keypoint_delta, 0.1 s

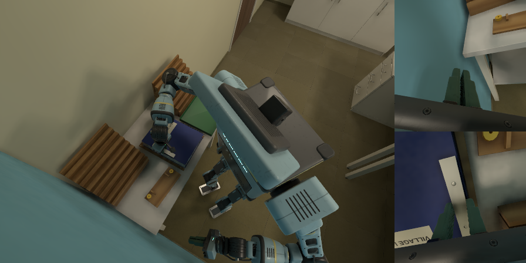R -132 1045 449, 0 100 0, -49 0 -87, 21. L 36 1007 -9, -89 43 12, 38 57 72, 4. Base. Camera 1126, 5 87 48, 100 -6 0

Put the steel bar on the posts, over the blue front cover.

R500505500490500482510500518 L500500500502503503499498496 B500500500
